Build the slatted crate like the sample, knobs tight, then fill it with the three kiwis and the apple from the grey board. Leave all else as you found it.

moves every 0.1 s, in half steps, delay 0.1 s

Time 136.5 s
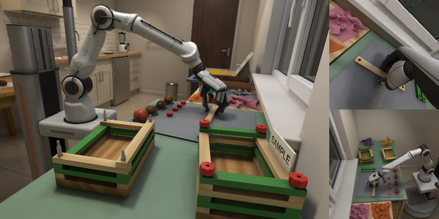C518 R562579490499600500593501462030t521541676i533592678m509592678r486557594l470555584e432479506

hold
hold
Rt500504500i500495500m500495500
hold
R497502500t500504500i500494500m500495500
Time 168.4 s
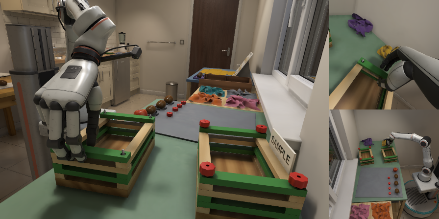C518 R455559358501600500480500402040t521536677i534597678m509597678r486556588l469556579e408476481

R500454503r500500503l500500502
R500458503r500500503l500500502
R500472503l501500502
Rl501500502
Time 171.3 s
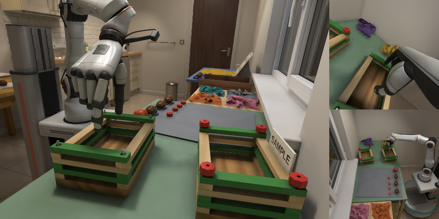C518 R466548383501600499479499402062t521511677i521626678m509562605r486557594l469555585e403471497

R545494604t500510500i500490500
R546494605506500500500t500509500i500489500
R545494604t500509500i500488500
R544496602t500509500i500488500
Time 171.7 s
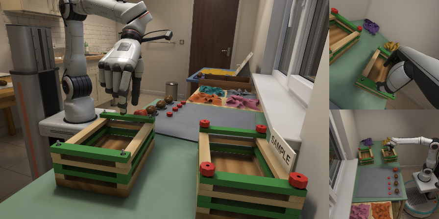C518 R476547405500600499477499403042t521524677i521613678m509562605r486557594l469555585e399470505

R544506602503502500500t500509500i500488500
R544516602t500502499i500494499r500500499
R543528598t501515497i502482496m500500497r500501497l501501497
R543534598506500500500t500502500i500498500m500500501r499500500l501500500
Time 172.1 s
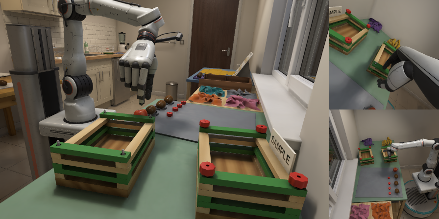C518 R486548427500600498476498403025t521534676i521599678m509562605r486557594l469555585e397469508

R544538597t501508499i501491499m500500499r500500499l501500499
R543540595504502499500t500495502i499507502m500500502r500500502l500500502
R543540598l500500501
R541538596i499506501r500500501
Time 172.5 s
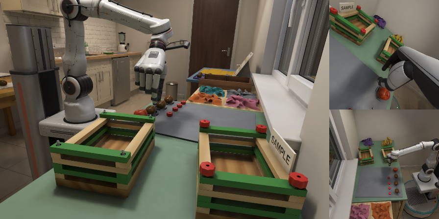C518 R495556449500600499475499403015t522540676i523591677m509562604r486557593l470556584e400470508

R543540598
R542540594503500500500
R534540582
R529538567
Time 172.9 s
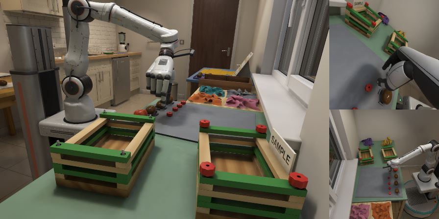C518 R504564469500600498475498403022t522536677i522597678m509562605r486557594l470556585e409471509

R520534544504500499500
R510526523
R502514509
hold
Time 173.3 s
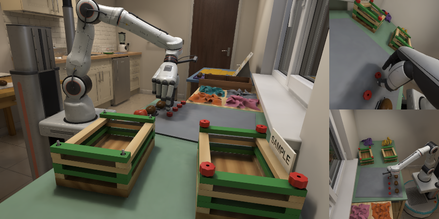C518 R509572480500600499474499403022t522536677i522597678m509562605r486557594l470556585e415472511

hold
hold
hold
hold
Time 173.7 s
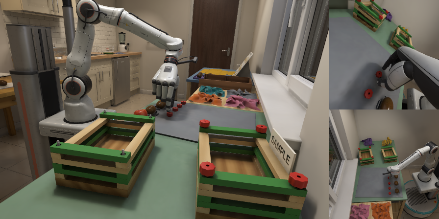C518 R509572480500600500475500403022t522536677i522597678m509562605r486557594l470556585e415472511

hold
R497500497
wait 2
R499498498
hold
R499500498
R500512494501502502500
R501526492
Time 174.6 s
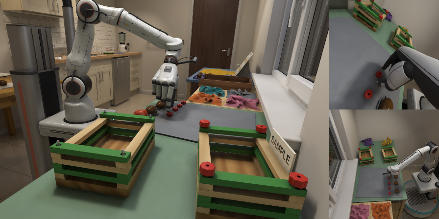C518 R509572480500600500475500403022t522536677i522597678m509562605r486557594l470556585e415472510

R500530494500502500500
R499524498
R499514498
hold
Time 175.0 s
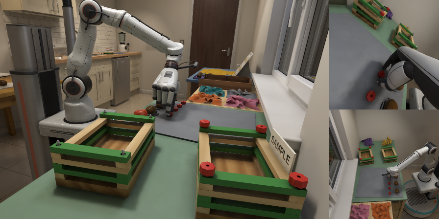C518 R509578479500600500473500404022t522536677i522597678m509562605r486557594l470556585e418473510

hold
hold
Rt500507500i500495500
hold
Rt500507500i500494500
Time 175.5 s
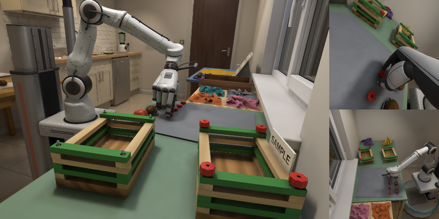C518 R509579478500600500473500404020t522537677i522596678m509562605r486557594l470556585e418473510

Rt500506500i500494500
Rt500505500i500494500
Rt500501499i500498499
Rt500505498i500494498m500500499r500500499l501500499
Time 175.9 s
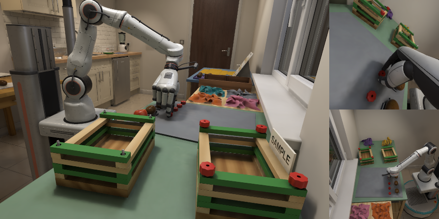C518 R509579478500600500473500404010t522545677i522590679m509562605r486557594l470556585e418473510

Rt500510497i501490497m500500496r500500496l501500496
Rt501514496i502488496m500499495
Ri502489497m500500495r500500496l501501496
R496488495m500500495r500500496l501501496
